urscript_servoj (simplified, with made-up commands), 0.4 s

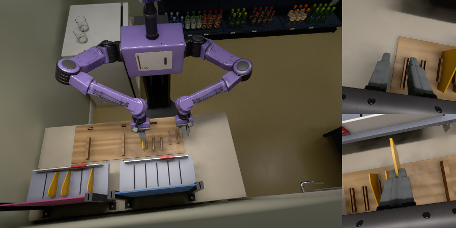R joints 124 32 54 117 57 69 68, 525 -98 207, 51 0 -86, 0 -100 0, 3. L joints 104 46 63 125 34 79 66, 493 137 136, 50 0 -87, 0 -100 0, 31. Torso joints 815. Base. Camera 859 11 1205, -42 5 -90, 10 100 1
right: servoj([2.1628, 0.5557, 0.9511, 2.0377, 0.9991, 1.2078, 1.1955])
right: rq_move(248)
left: servoj([1.8107, 0.8038, 1.0953, 2.1749, 0.5902, 1.3738, 1.1601])
left: rq_move(170)
set_torso([0.815])
set_base([0.000, 0.000, 0.0000])

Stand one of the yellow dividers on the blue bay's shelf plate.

right: servoj([2.2474, 0.5199, 1.0422, 1.8075, 1.2209, 1.2921, 0.8984])
right: rq_move(254)
left: servoj([1.8104, 0.8036, 1.0955, 2.1737, 0.5911, 1.3730, 1.1593])
set_base([0.000, 0.000, 0.0001])
